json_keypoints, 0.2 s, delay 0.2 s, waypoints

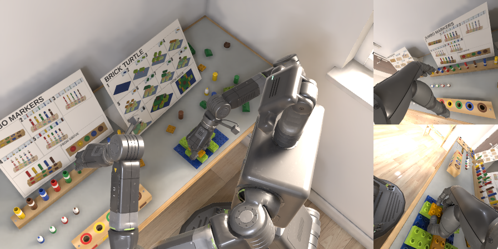R 238 -163 28, -2 1 -100, 42 91 1, 16, tips 17 25 107, 18 67 108, 6 45 63, -10 42 56, -22 42 51. L 470 136 335, 0 0 -100, -100 0 0, 96, tips 15 12 123, 21 -106 124, 4 -106 125, -13 -107 122, -28 -104 102. Base. Camera 92 596 1455, 14 -51 -85, -95 -32 4
{"right": {"points": [239.8, -164.7, 148.1, 230.2, -179.1, 28.0, 245.3, -146.8, 28.2], "thumb": [17.4, 25.1, 106.9], "index": [18.1, 67.0, 107.8], "middle": [6.4, 44.5, 62.9], "ring": [-9.9, 42.2, 56.1], "little": [-21.9, 41.9, 50.8]}, "left": {"points": [469.9, 135.6, 455.3, 411.7, 135.6, 335.4, 527.7, 135.6, 335.2], "thumb": [15.1, 12.0, 123.1], "index": [21.1, -105.7, 124.2], "middle": [4.0, -106.2, 125.3], "ring": [-12.5, -106.9, 121.5], "little": [-28.1, -104.4, 102.2]}, "base": [0.0, 0.0, 0.000]}

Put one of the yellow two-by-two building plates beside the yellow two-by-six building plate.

{"right": {"points": [240.3, -164.0, 145.6, 234.0, -171.7, 25.5, 242.8, -152.9, 25.7], "thumb": [18.1, 36.5, 102.1], "index": [19.8, 56.0, 102.9], "middle": [6.5, 44.6, 62.9], "ring": [-10.4, 41.6, 56.7], "little": [-21.2, 41.0, 51.3]}, "left": {"points": [469.8, 135.5, 455.4, 411.6, 135.5, 335.5, 527.6, 135.5, 335.3]}, "base": [-0.1, 0.0, 0.000]}
